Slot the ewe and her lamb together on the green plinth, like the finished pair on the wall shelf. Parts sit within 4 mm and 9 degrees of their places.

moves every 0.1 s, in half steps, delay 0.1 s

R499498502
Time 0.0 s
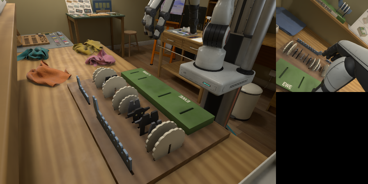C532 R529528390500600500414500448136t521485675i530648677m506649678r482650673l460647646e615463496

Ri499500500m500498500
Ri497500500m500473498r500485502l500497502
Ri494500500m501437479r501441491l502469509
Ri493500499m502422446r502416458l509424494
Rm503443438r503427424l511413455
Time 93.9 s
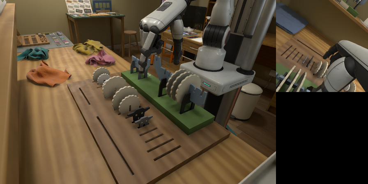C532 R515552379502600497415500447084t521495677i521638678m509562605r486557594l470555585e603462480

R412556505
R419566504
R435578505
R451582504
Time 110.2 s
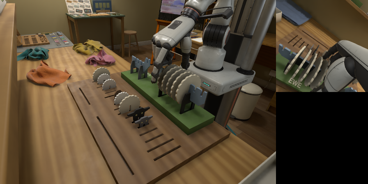C532 R529564388501600497415499448083t521495677i521637678m509562603r486557589l469556582e610462490

R487436512m500500501r500500503l501500501
R466428523r500500503
R443434536502500501500l500500501
R423456546504500502500
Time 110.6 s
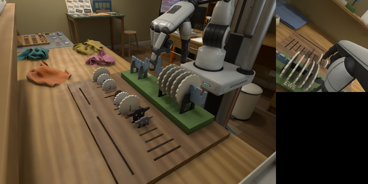C532 R524550391501600497415499447083t521495677i521637678m509562605r486557593l470556584e613463492

R413482552505500503500
R411506556505502503500
R411518556504502504500
R412528554506500505500
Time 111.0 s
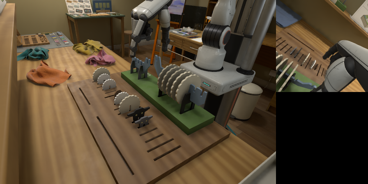C532 R508547401500600500415500448083t521495677i521637678m509562605r486558593l469556585e611462488

R412534554506500505500
R415542553506500505500
R418546550506500505500
R419550549506502505500
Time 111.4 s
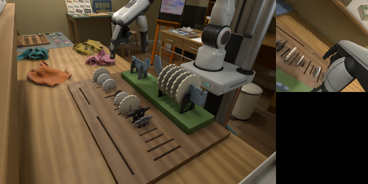C532 R488554413498600504415500447083t521495677i521637678m509562605r486558593l469556585e602462481

R421554550505502507500
R424558549
R424560549504500504500
R430564545
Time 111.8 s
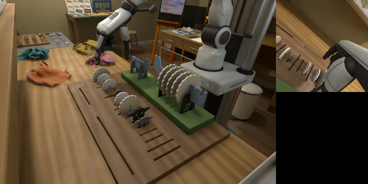C532 R471565423496600507415500447083t521495677i521637678m509562605r486558593l469556585e589464477

R439566541
R459562528
R479556514
R494542504
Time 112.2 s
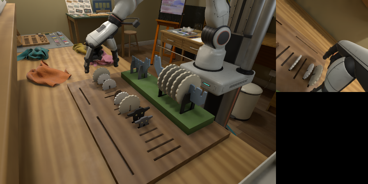C532 R458579432496600508415501447083t521495677i521637678m509562605r486558593l469556585e575468474

R502528501
R504510500501500503500
hold
hold
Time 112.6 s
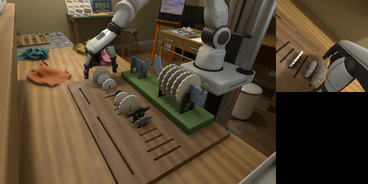C532 R457586433495599509415500447083t521495677i521637678m509562605r486558593l469556585e572469473

R502500501
Rt500503500i500497500
Rt500508500i500491500
Rt500512500i500488500
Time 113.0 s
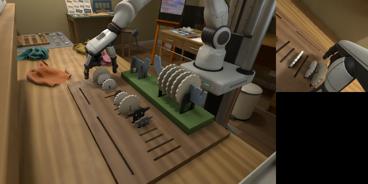C532 R457586432494599509415500447082t521496677i521637678m509562605r486558593l469556585e572469473

Rt500511500i500488500
Rt500511500i500488500
Rt500511500i500488500
Rt500510500i500488500
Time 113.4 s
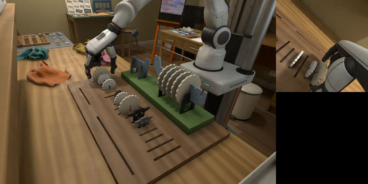C532 R457586432494599509415500447061t521509677i521622678m509562605r486558593l469556585e572469473

Rt500510500i500488500
Rt500502500i500496500l501500499
Rt500509499i501490499m500500496r500500497l501500497
Rt501517499i502484498r500500496l501501496
